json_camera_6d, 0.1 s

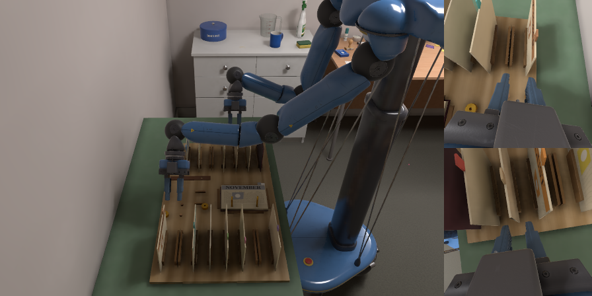R 55 -87 1521, 0 99 11, -100 0 -2, 26. L -161 163 1169, -2 100 -9, -100 -1 9, 30. Base. Camera 973, 0 -79 -62
{"right": {"position": [0.055, -0.087, 1.521], "rotation": [0.019, 0.111, -0.994, -1.000, -0.002, -0.019], "gripper": 0.026}, "left": {"position": [-0.161, 0.163, 1.169], "rotation": [-0.086, -0.096, -0.992, -0.996, -0.013, 0.087], "gripper": 0.030}, "base": [0.000, 0.000, 0.000]}

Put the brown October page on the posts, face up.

{"right": {"position": [0.055, -0.087, 1.521], "rotation": [0.019, 0.110, -0.994, -1.000, -0.002, -0.020], "gripper": 0.026}, "left": {"position": [-0.186, 0.187, 1.152], "rotation": [0.024, -0.036, -0.999, -1.000, -0.016, -0.023], "gripper": 0.030}, "base": [0.000, 0.000, 0.000]}
